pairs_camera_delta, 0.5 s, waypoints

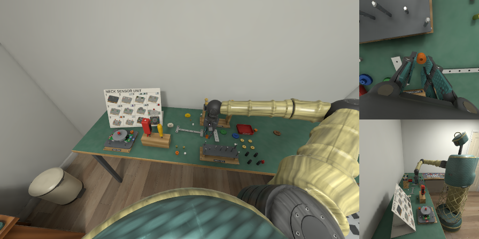R 198 100 830, 1 72 69, -85 -36 38, 21. Base. Head -24 44. Camera 724, 0 -72 -69

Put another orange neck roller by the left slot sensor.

position x=-110 y=-39 z=-16 rotation rx=-0.4 ry=-4.0 rz=-4.1 grip=-21 | base forward=+0 left=+0 turn_left=+0.0
